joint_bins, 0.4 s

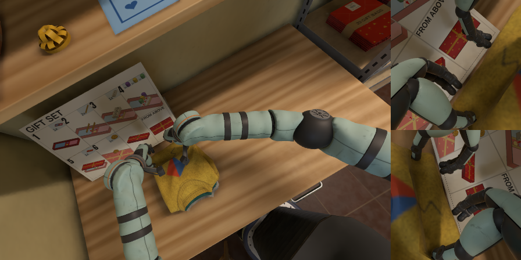R joints 82 13 -48 51 67 -78 50, 666 33 68, -7 -2 -100, 93 37 -7, 54, tips 13 6 105, 17 73 105, 3 72 106. L joints 72 30 -35 57 77 -79 23, 696 139 68, -6 3 -100, -88 47 7, 37, tips 13 -15 104, 18 -64 105, 4 -64 105. Torso joints 199. Base. Camera 422 45 655, 36 -14 -92, -70 -69 -17

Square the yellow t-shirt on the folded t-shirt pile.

129 129 129 130 129 125 129 175 128 128 128 128 128 128 128 128 128 129 129 128 129 129 126 129 115 128 128 128 128 128 128 128 128 128 128 128 128 128
